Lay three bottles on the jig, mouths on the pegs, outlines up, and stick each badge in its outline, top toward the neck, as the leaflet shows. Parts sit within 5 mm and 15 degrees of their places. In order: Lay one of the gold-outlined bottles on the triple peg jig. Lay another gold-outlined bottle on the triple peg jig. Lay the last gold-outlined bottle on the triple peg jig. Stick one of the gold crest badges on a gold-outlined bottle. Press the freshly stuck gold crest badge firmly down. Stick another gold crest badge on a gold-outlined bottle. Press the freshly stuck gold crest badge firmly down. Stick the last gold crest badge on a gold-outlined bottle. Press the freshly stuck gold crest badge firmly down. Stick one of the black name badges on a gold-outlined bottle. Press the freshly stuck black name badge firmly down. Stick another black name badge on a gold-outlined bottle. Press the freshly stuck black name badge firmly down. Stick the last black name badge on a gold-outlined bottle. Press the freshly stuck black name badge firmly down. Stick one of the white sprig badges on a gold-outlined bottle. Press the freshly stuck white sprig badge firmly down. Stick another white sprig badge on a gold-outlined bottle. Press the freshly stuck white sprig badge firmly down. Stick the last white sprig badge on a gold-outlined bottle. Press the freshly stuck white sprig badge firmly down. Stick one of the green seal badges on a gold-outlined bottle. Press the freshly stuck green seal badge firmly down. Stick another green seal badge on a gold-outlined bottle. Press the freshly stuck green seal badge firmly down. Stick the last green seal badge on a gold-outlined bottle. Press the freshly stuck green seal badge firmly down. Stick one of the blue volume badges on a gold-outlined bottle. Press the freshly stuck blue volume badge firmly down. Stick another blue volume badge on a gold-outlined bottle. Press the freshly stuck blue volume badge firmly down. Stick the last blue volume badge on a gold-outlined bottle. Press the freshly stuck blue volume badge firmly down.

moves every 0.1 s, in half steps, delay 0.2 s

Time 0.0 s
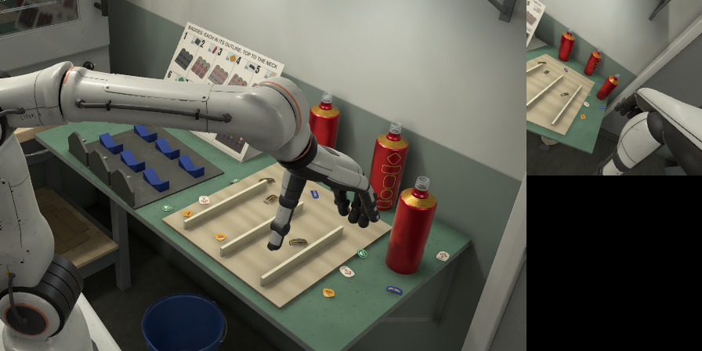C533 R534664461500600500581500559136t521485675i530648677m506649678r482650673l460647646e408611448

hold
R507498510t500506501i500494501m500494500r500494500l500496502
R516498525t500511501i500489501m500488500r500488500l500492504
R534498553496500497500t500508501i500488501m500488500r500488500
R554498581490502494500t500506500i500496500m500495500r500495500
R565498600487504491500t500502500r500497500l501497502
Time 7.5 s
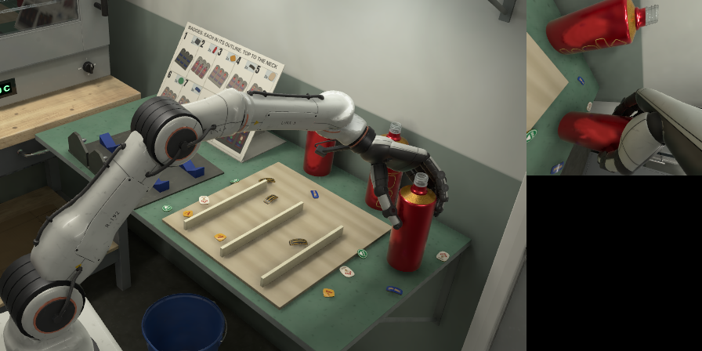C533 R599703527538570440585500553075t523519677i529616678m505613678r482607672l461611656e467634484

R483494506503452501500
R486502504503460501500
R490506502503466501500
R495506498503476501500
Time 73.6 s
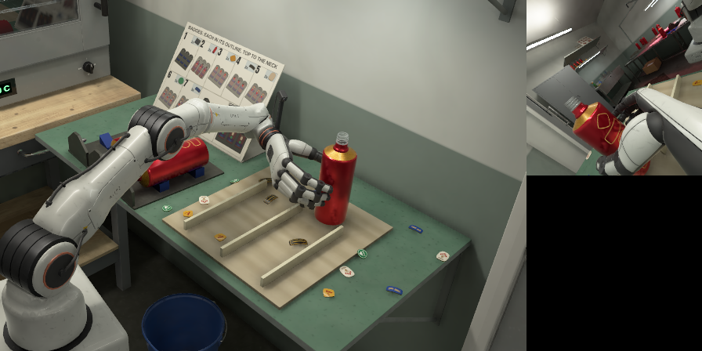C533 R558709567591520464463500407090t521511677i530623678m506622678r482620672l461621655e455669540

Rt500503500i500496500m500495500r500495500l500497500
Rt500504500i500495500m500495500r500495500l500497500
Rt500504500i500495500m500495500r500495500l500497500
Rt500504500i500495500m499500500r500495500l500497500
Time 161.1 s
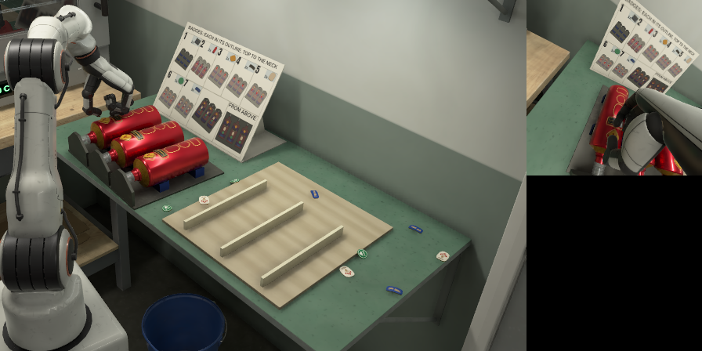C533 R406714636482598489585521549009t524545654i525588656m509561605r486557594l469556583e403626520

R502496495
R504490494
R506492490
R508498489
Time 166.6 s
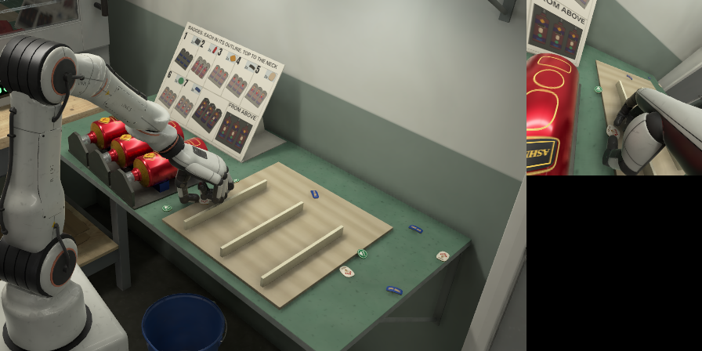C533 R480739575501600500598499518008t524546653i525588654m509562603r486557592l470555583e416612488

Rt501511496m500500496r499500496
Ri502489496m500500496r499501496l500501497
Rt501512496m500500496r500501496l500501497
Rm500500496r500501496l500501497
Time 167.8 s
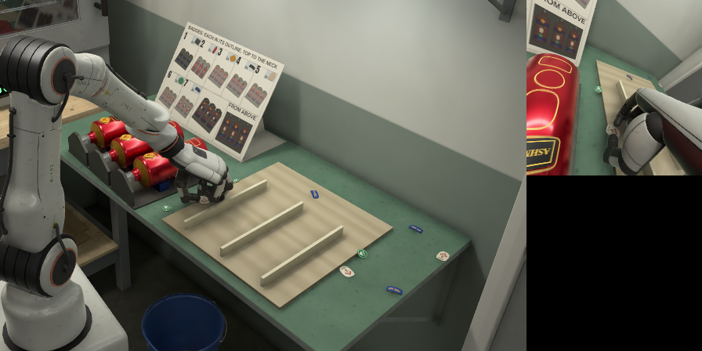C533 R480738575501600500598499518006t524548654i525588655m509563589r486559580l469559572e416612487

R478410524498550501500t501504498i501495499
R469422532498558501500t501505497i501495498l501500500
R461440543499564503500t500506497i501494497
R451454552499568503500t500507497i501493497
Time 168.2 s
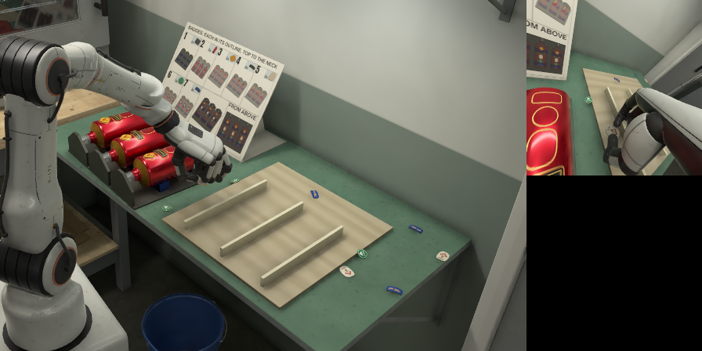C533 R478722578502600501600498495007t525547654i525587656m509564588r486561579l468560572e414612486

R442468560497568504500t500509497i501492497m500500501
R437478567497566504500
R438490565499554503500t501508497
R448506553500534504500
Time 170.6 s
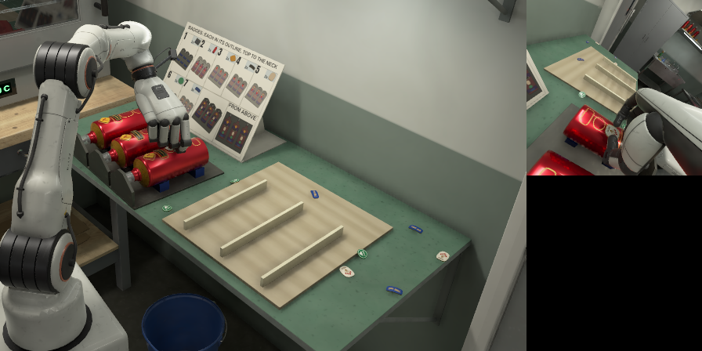C533 R456716602500600500565500424010t524545655i525589656m509563593r486559583l469558575e416628523

R487470510515500513500m500500507r500499506l501498505
R477478522519500517500r500500503l501498504
R471492527522500518500m500500503r500500503l501500503
R481504516518500514500r500500503l501500502
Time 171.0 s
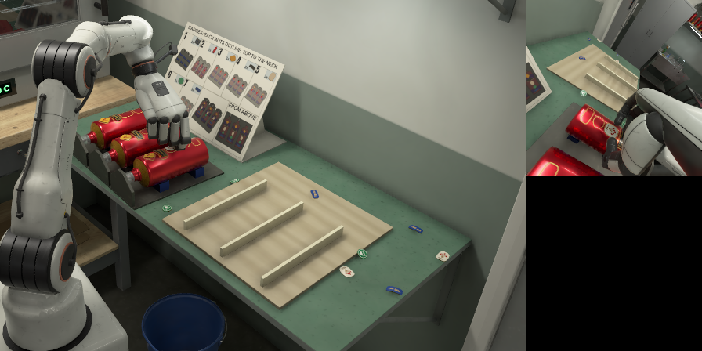C533 R454712603496600506565507424016t524540655i524593656m509562602r486557590l469555580e416626521

R495506503513500509500l500500502
R501508497508500507500l500501502
R500510496
hold
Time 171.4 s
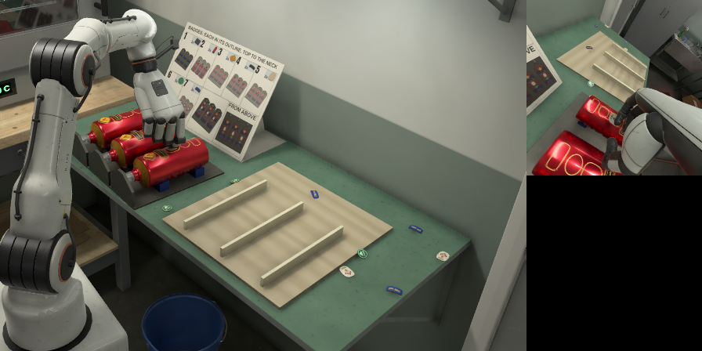C533 R450712608485597518563523426016t524540655i524593656m509562605r486557594l470555583e417624517

hold
R500494496i500501501
R502486495
R506488490i500501501
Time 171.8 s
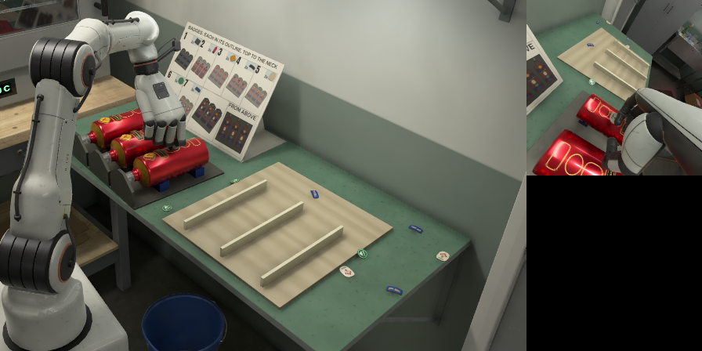C533 R450713608484597519563525427016t524540655i524592655m509562605r486557594l470556585e417623516

R507498488
R505508491
R503512496
R501508497
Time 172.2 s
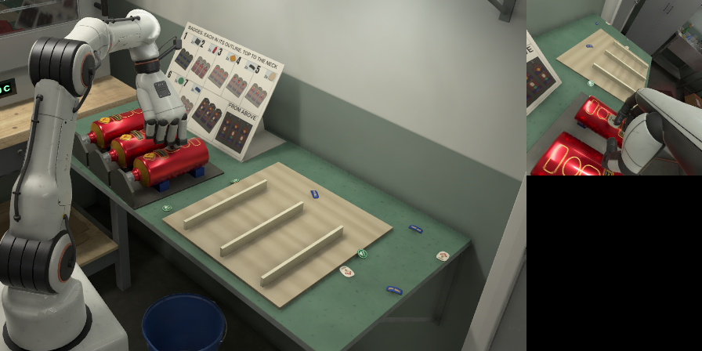C533 R451712607484597519563525427017t524540655i524594657m509562605r486557594l470556585e417622515

hold
hold
R501498497
R509492491501498502500t500497500i499505501
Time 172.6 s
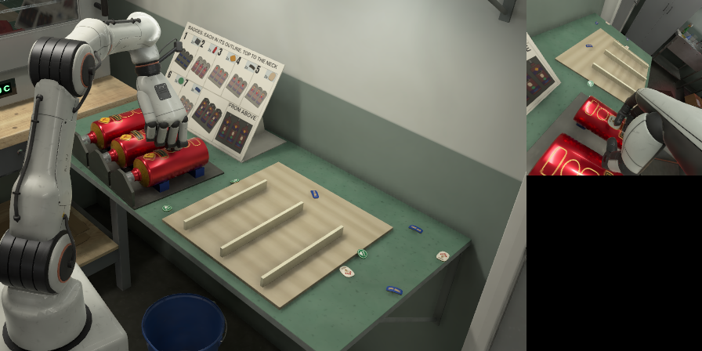C533 R451713606484597519563525426016t524540655i525592656m509562605r486557594l470556585e417622515

R536486474499492507500t500496500i499507501
R562482453500484513500i499505500
R584488438499476522500t500498500i500501500
R592496432502468528500
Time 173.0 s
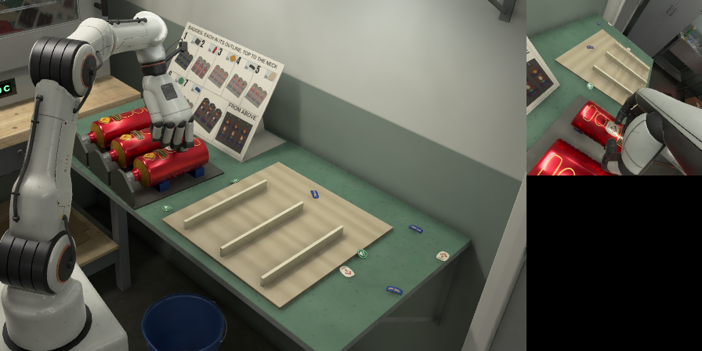C533 R456712603480596518565527429022t524537655i524598657m509562605r486557594l470556585e418622513

R598506432505462529500
R595508433507460528500
R589510436510460526500
R584512438516460524500
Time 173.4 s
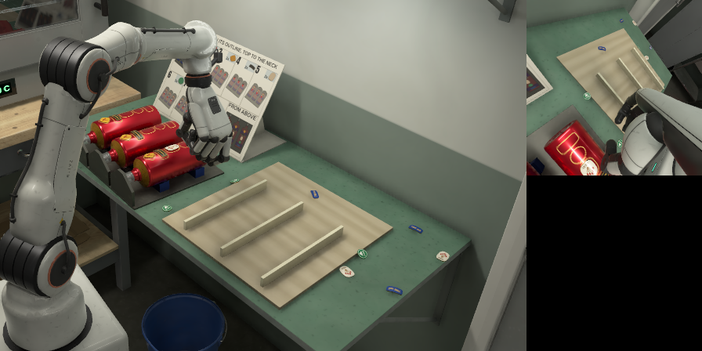C533 R475711588456589511574543448023t524536655i524598657m509562605r486557594l470556585e426619505

R582512439521456521500
R578512441524454518500
R577512442528454513500
R575514443533456509500
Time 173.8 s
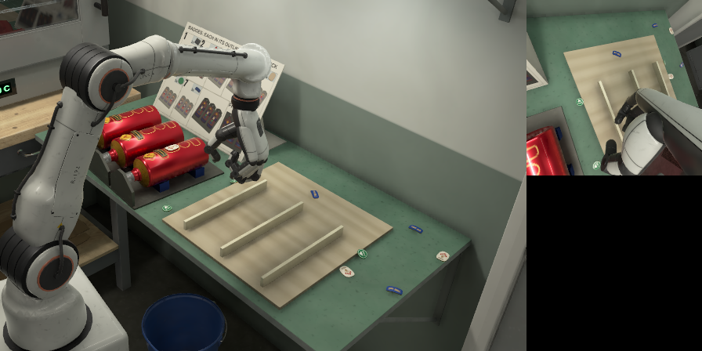C533 R493714575437578504576562480023t524536655i524598657m509562605r486557594l470556585e436620501

R573512444536456501500
R570512443535458495500
R571510440536460487500
R569510441535462481500
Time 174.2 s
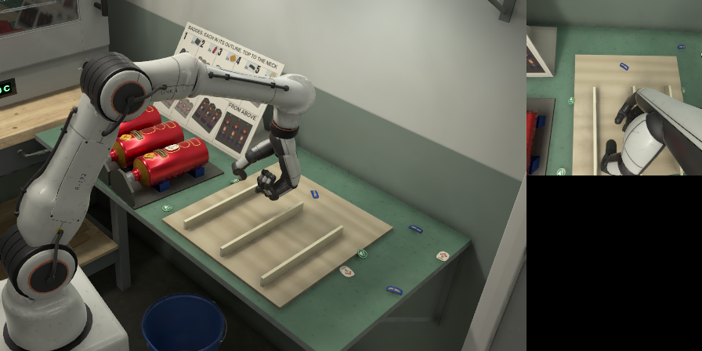C533 R509717562432573499571566523023t524536655i524598657m509562605r486557594l470556585e445622496

R570510438534464473500
R573512435530466466500
R575512434526470461500
R575514434521474459500
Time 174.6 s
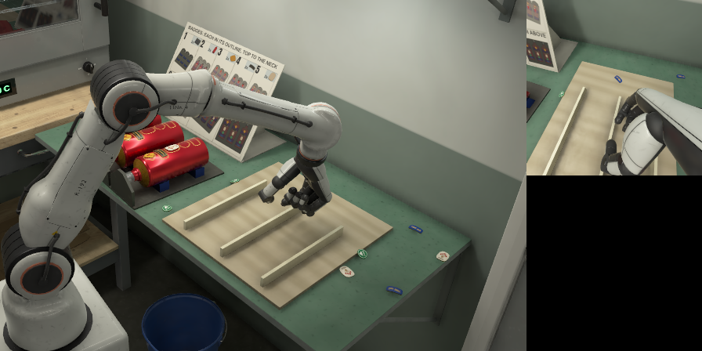C533 R526720549445583500567545559023t524536655i524598657m509562605r486557594l470556585e450622489

R576516431515480457500
R579518429509484458500
R583520428503486459500
R582524430499488461500
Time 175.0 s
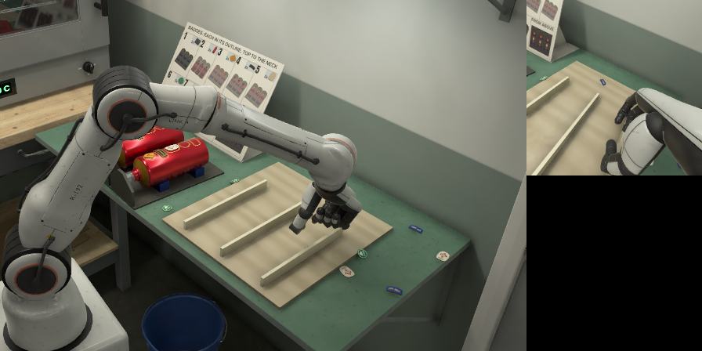C533 R545724534472596504563515576023t524536655i524598657m509562605r486557594l470556585e451621481

R572524437497492466500
R557522451497496475500
R536516470498498486500
R516512488
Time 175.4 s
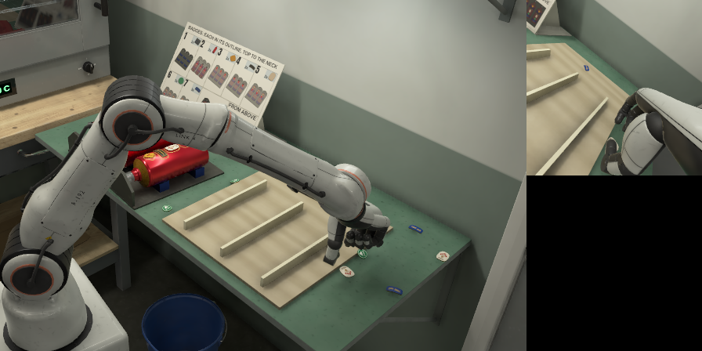C533 R564730519497600502558500581023t524536655i524598657m509562605r486557594l470556585e456623477

hold
hold
R496498502
hold
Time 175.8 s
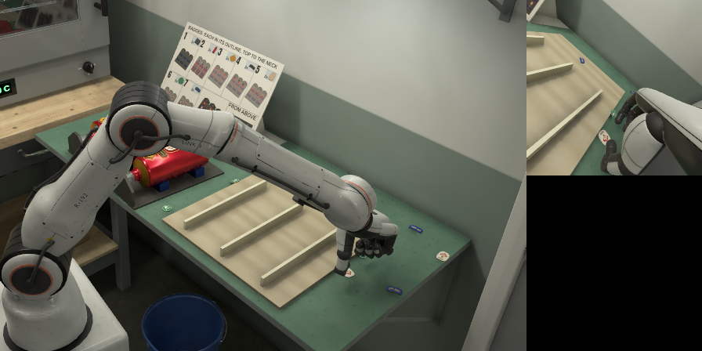C533 R568732516501600502558498581023t524536655i524598657m509562605r486557594l470556585e459625476

hold
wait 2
R494498501
hold
hold
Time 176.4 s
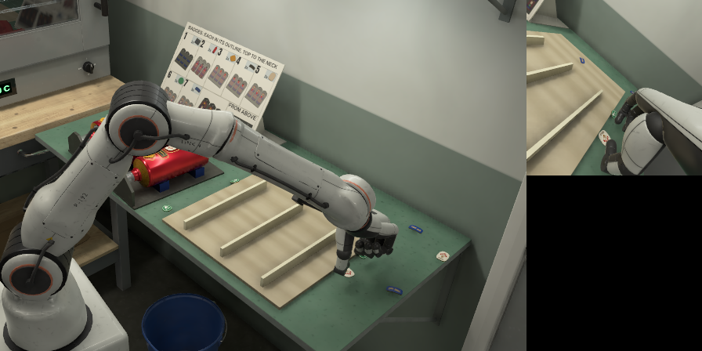C533 R568732516501600502558498581023t524536655i524598657m509562605r486557594l470556585e458625476

hold
R496506497
R496516495
R496530495500498500500
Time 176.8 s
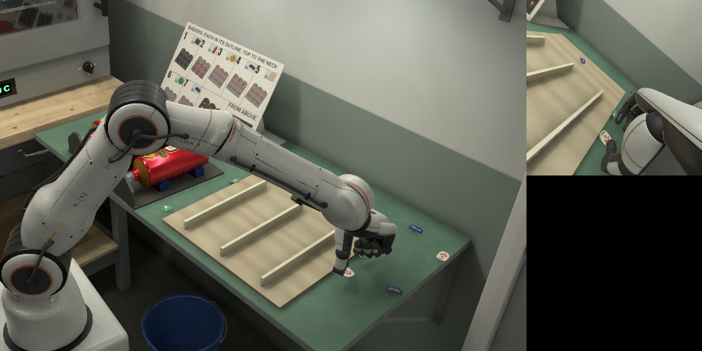C533 R567732517501600502558498581023t524536655i524598657m509562605r486557594l470556585e458625476

R496538495
R496534495499500498500
R497520499
R497508499
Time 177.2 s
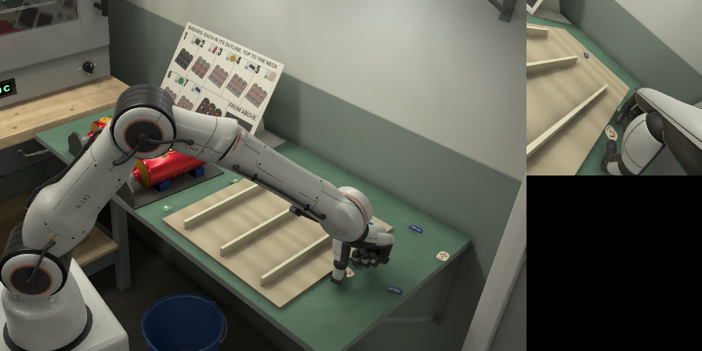C533 R567740516501600501557499582023t524536655i524598657m509562605r486557594l470556585e460626476

R497506499
Rt500504500i500498500
Rt501509500i501492500
Rt500511500i501489500
Rt500501500i500499500r500500499l500500499
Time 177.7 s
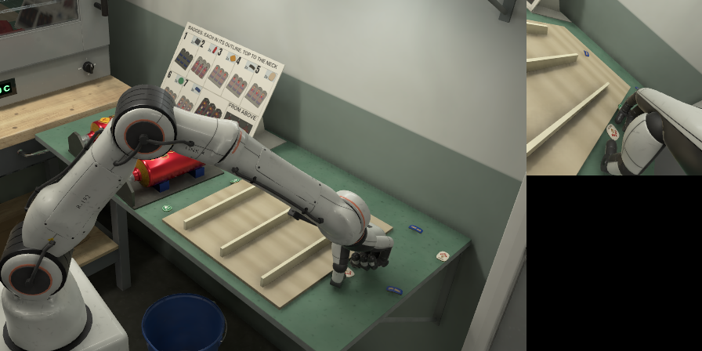C533 R567741516502600501558498582022t524536654i524597656m509562605r486557594l470556585e461627476

Rt500504498i500497498m500500496r500500496l500500497
Rt501507497i501494497m500499495l501500496
Rt501509497i501492497r500500496l501501496
Rt501508498i501493498m500500495r500500496l501501496
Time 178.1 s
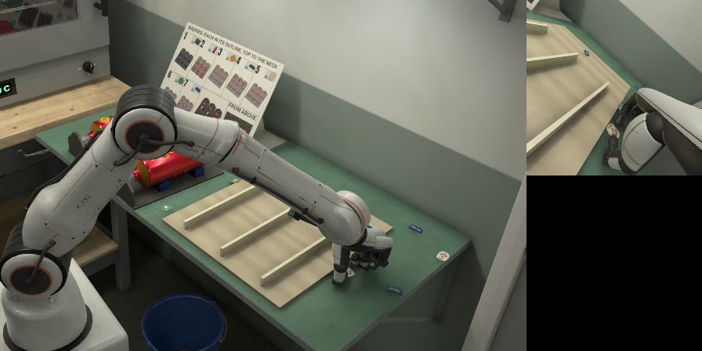C533 R567741516501600501558498582010t524544653i525590655m509562604r486557593l469556584e461627476

Rt501508498i501492498m500500495r500500496
R496498502r500501496l501501497
R496484502t501509497i501491497m500500496r500501496l500501497
R493462503501500502500t501510496i501490496m500500496r500501496l500501497
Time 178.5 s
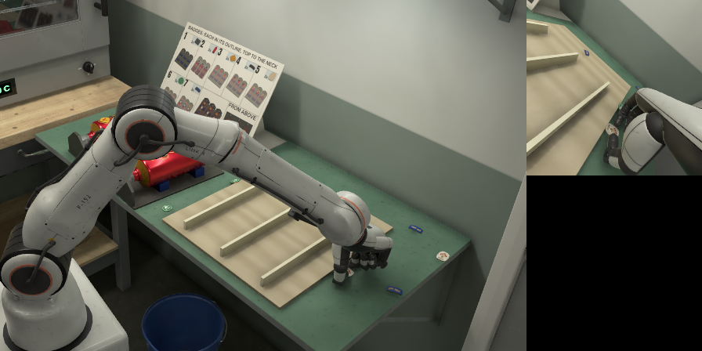C533 R567741515501600501558498582006t524548653i525588655m509562597r486557587l470557579e461627476

R484428514501498511500i502490496m500500496r499501496l500501497
R472406524500496520500t501508497i501492497m500501496r499501497l500501497
R455408541499496527500t501505499i501496499r499501497
R440416555497498530500t499492505i498507505m500500510r500499509l501498507
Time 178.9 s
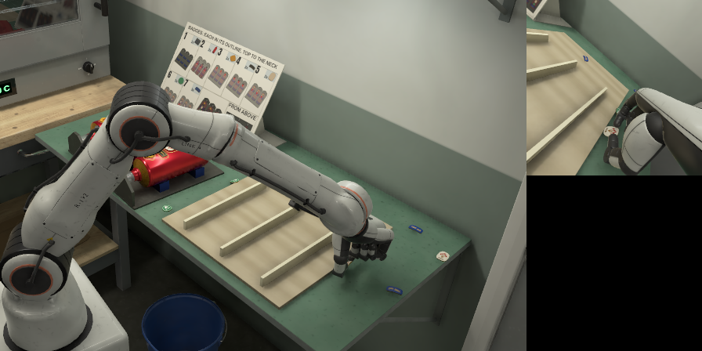C533 R565733517498600502557500582000t525552652i526582653m509561592r486558583l470558575e458625476

R441442552495498527500t499492504
R466472527i499506503r500499508
R489494505499500507500m500500503r500500503l500499502
Rm499500503r500500503l500500502
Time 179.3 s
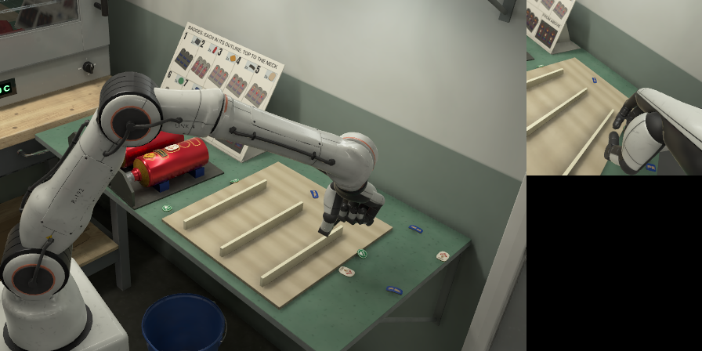C533 R553716527480598500555511583001t524550654i525584656m509561599r486557588l470557579e454623479

Rm499500503r500500503l500500503
R497498499500500500500m500500503r500500503
Rm500501503l500499502 B502496500
Rm500501502 B507485500
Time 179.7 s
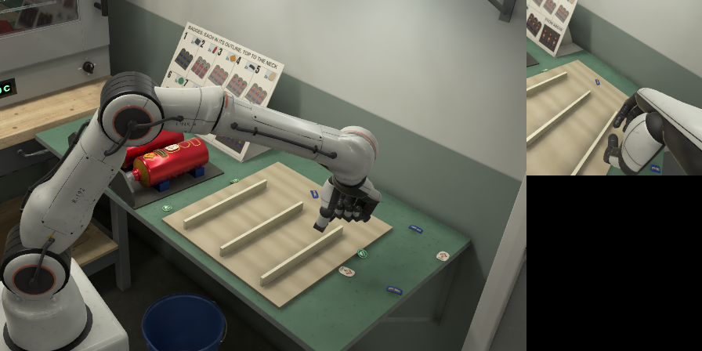C533 R552715528477597499554514583005t524548655i525586657m509561603r486557592l470556583e454623479

B514472500
B520460500
B524453500
B524451500
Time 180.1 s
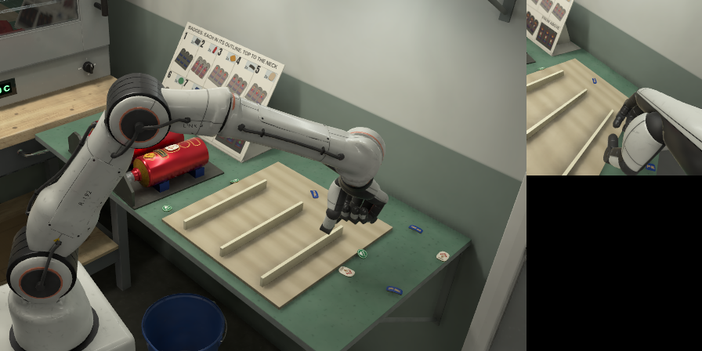C533 R557715525477597499554514583005t524548655i525586657m509562605r486557594l469555585e460623476

B523452500
B520459500
R496496500 B515470500
B508484500
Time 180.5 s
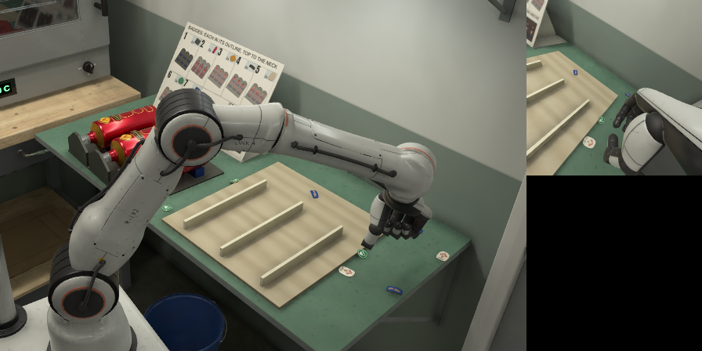C533 R579715514477597499554514583005t524548655i525586657m509562605r486557594l469555585e481623465

hold
hold
hold
hold
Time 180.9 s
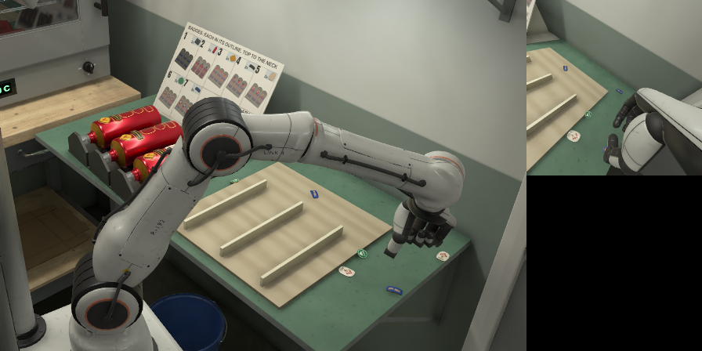C533 R588715510477597499554514583005t524548655i525586657m509562605r486557594l469555585e490623461

hold
hold
hold
R482490504t500494500i499505500
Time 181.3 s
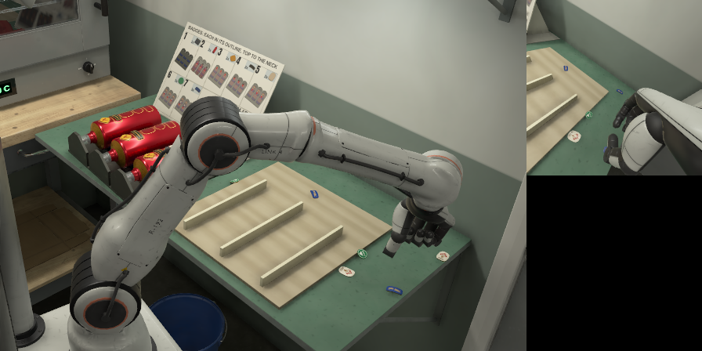C533 R587715510477597499554514583005t524548655i525586657m509562605r486557594l469555585e490623461

R467484509500504504500t500488501i499510500
R466482512496520524500
R474488510492536544500t500494500
R482496509488546550500
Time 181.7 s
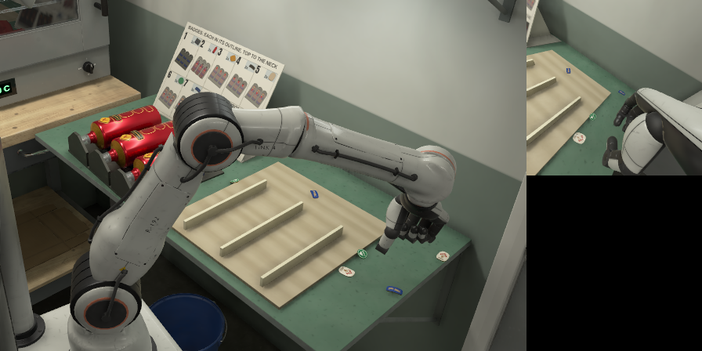C533 R583713511473596500556516581017t524540655i525593657m509562606r486557594l469555585e487621461

R483498506484552550500
R482500504479554550500
R484504503477554546500
R483506501472556544500
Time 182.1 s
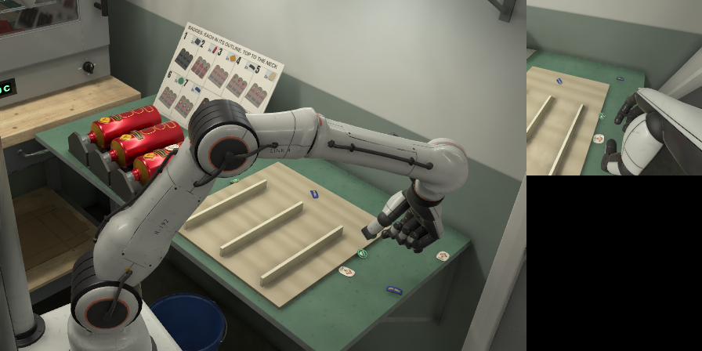C533 R577711513442581507570546554021t524536655i524596657m509562606r486557594l469555585e493625464

R483506501470556539500
R485508501466558536500
R484508499464556530500
R484510499460558528500
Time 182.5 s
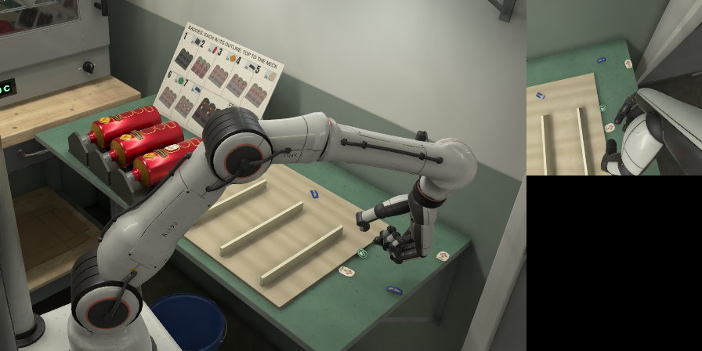C533 R572712515425562523565575510022t524536655i524596657m509562606r486557594l469555585e498630466

R485508501459558526500
R485510501459556521500
R484510499458556518500
R484510499454558515500
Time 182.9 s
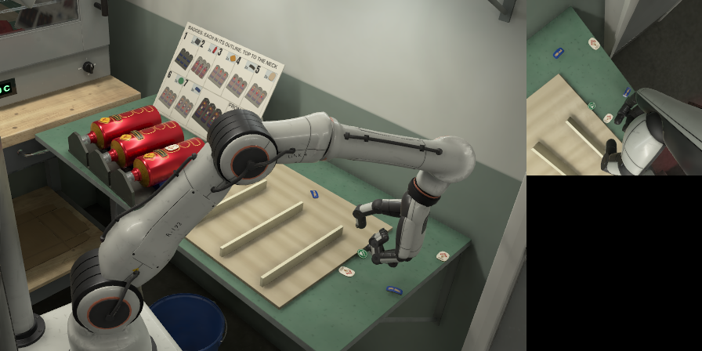C533 R569714516428556540543582461022t524536655i524596657m509562606r486557594l469555585e501632469

R485510501452556511500
R484510503452556507500
R484510503453556504500
R484512503453556502500
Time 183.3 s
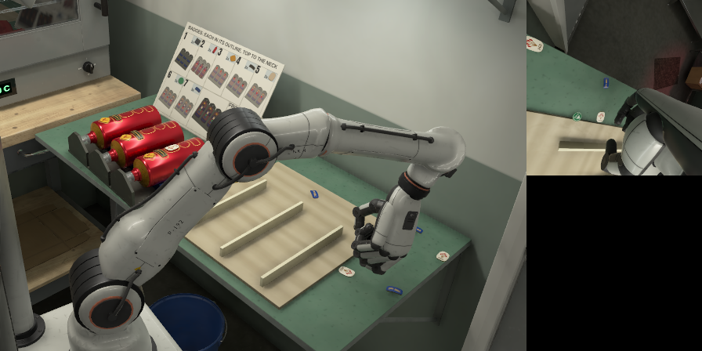C533 R567716516443566549508564424022t524536655i524596657m509562606r486557594l469555585e501633473

R486514504452554501500
R487514506450554497500
R486518507450554493500
R486520509451556490500
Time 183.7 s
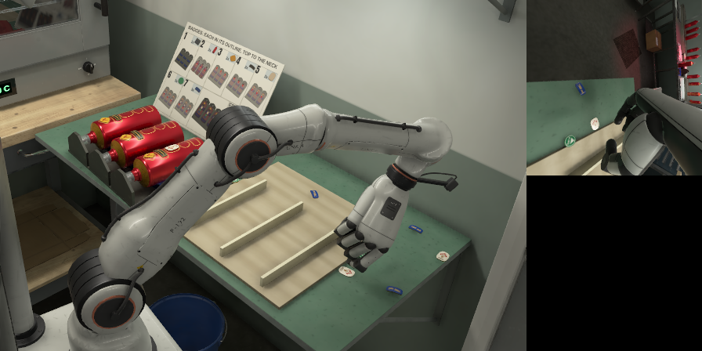C533 R565720517464583542471533410022t524536655i524596657m509562606r486557594l469555585e500634477

R488522508451554490500
R490522507455548488500
R492522506464538488500
R493524503479522492500
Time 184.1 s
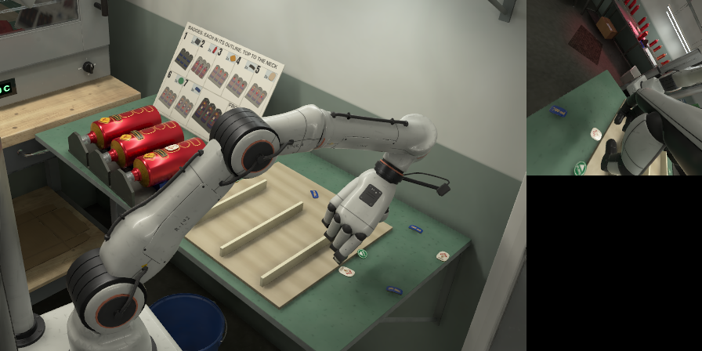C533 R564725517485597519437505423022t524536655i524596657m509562606r486557594l469555585e502639484

R497526499492508497500
R499516498
hold
hold
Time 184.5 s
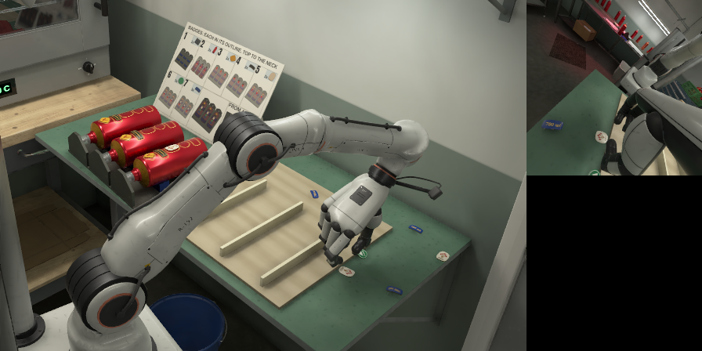C533 R564731518492599506426498433022t524536655i524596657m509562606r486557594l469555585e503643488

hold
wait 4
R498500496
hold
R499498498
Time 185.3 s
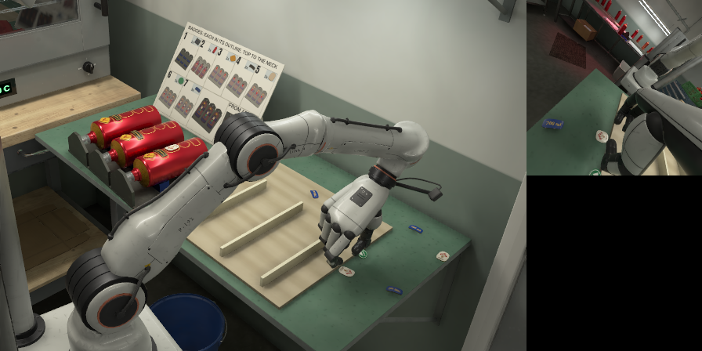C533 R564731518492599507426498433022t524536655i524596657m509562606r486557594l469555585e504643488

hold
hold
R502508499
R506518499500502500500
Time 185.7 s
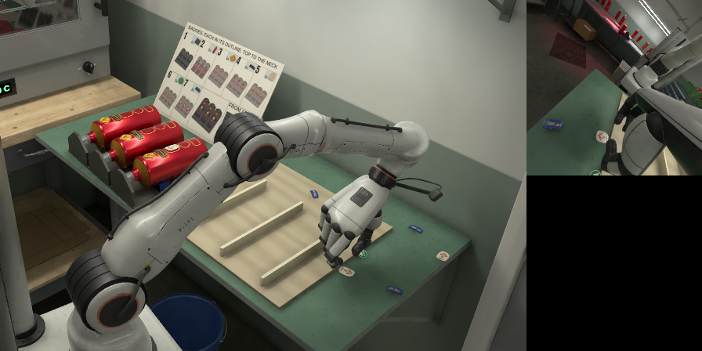C533 R564731518492599507426498433022t524536655i524596657m509562606r486557594l469555585e504643488

R506530499
R504538498
R502534499
R500520500
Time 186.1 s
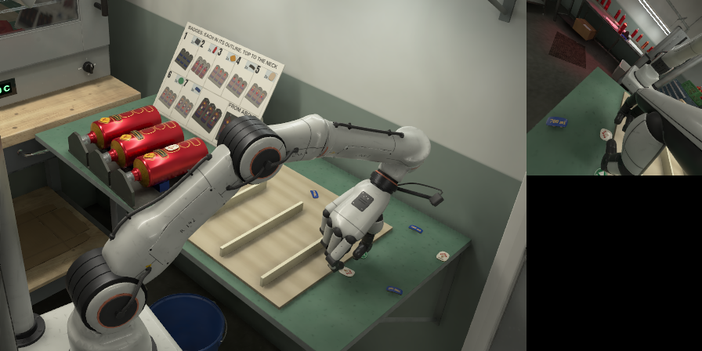C533 R565735518491599506426498433022t524536655i524596657m509562606r486557594l469555585e505645489

R497508499
Ri499500500
Ri499501500
hold
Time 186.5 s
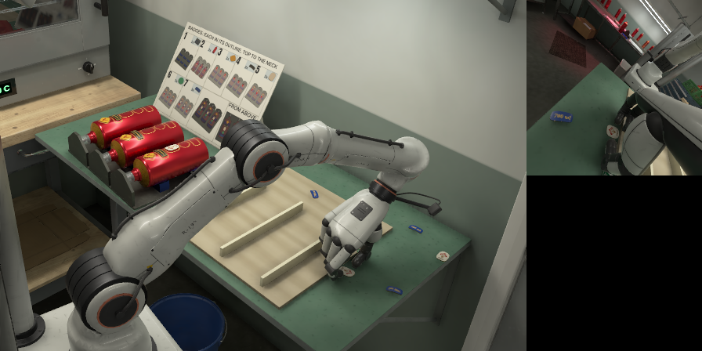C533 R565740518491599506426498433021t524537655i525596656m509562606r486557594l469555585e506647489

hold
R499502498
R499504498t500503500i500498501
Rt500509500i501493501
Rt500502500i500499500
Rt501506498i501495498m500500497r500500497l501501497
R500504500t501509496i501491496m500499495r500500496l501501496
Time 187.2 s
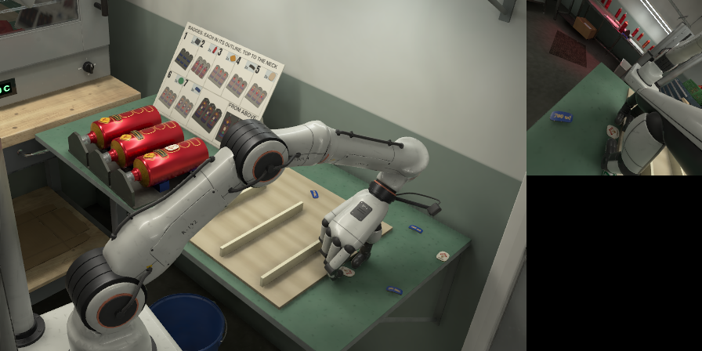C533 R565740518492599506426498433017t524540654i524594656m509562605r486557594l469555585e506647489

Rt502511496i502489496r500500496
Rt501509498i501491498m500500495r500500496l501501496
Rt501509497i501491498m500500495r500500496
Rt501508498i501494500m500500496r500500496l501501497
